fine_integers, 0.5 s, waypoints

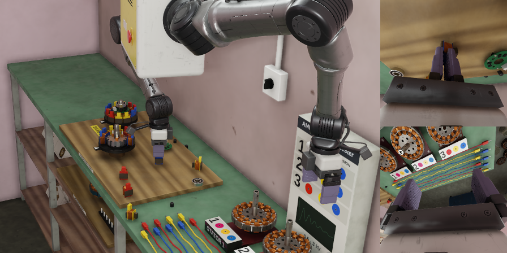R 301 -447 1135, 0 0 -100, 0 -100 0, 94. L 63 297 875, 0 0 -100, 17 99 0, 7. Base. Camera -350 -1648 1893, 24 88 -42, 97 -24 4
30133,-44694,113470,-31411,0,2,9400,6346,29698,87478,-2647,-31303,17,741,0,0,0

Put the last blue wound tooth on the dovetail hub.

30131,-44669,113460,-31410,0,1,9400,1850,33637,96727,4521,-31082,-98,0,2,2,0
